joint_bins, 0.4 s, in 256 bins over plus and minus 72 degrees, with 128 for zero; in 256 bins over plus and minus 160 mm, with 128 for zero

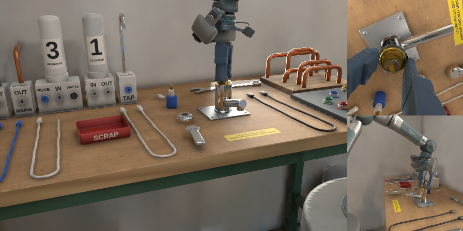R joints -16 22 95 6 69 -43, 520 171 115, -12 7 -99, -83 53 14, 41. Torso joints 69. Camera -399 479 360, 92 -16 -35, -19 -98 -3

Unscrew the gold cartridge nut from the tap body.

129 125 133 132 116 212 115 128
